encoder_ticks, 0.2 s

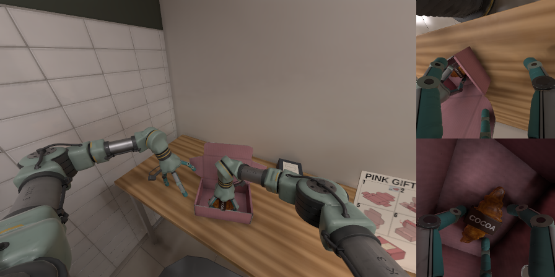R joints 81 -9 -103 64 -120 89 35, 497 120 818, 0 0 -100, -97 -22 0, 83, tips 0 -48 147, 44 25 146, -43 25 146. L joints 77 67 -81 106 -106 85 114, 467 312 928, 8 -36 -93, -21 90 -37, 142, tips 0 82 147, 71 -41 147, -71 -41 146. Torso joints 370. Base. Camera 110 37 1427, 79 32 -53, 38 -93 0
2965,1949,872,2775,686,3066,2444,83,0,-48,147,44,25,146,-43,25,146,2928,2815,1122,3250,842,3014,3343,142,0,82,147,71,-41,147,-71,-41,146,370,0,0,2048

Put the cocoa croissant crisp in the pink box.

2983,1955,877,2793,692,3078,2447,86,0,-48,147,46,26,146,-44,26,146,2928,2815,1122,3250,842,3014,3344,142,0,81,147,70,-41,147,-70,-41,146,370,0,0,2048
